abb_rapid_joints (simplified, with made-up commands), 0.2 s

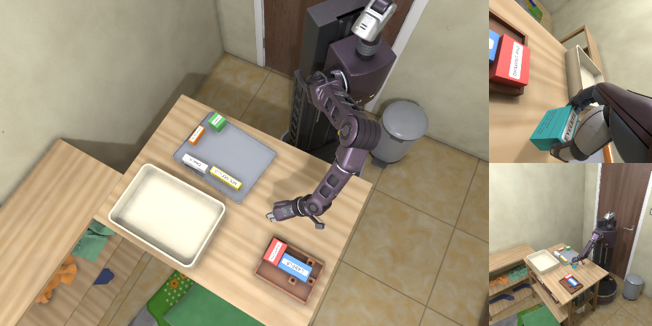R joints 127 6 147 106 -41 33 -81, 357 -447 921, -35 -2 -94, -8 -100 5, 49, tips 13 8 104, 20 70 105, 5 70 105, -8 36 47, -18 35 43. Torso joints 622. Base. Camera 624 -607 2148, -37 9 -92, 39 92 -7
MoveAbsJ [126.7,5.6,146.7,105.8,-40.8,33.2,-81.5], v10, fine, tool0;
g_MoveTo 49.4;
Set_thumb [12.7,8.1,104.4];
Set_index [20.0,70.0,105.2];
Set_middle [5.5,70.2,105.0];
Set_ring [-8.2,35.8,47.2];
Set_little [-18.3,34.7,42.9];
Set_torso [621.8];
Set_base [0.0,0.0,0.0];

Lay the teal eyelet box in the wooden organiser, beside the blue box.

MoveAbsJ [123.3,2.0,147.0,98.8,-35.6,31.2,-91.3], v300, fine, tool0;
g_MoveTo 34.4;
Set_thumb [13.6,24.3,102.4];
Set_index [19.2,62.0,104.5];
Set_middle [5.2,62.2,103.2];
Set_ring [-8.2,36.0,47.0];
Set_little [-18.1,34.7,42.9];
Set_base [-0.1,0.0,0.0];
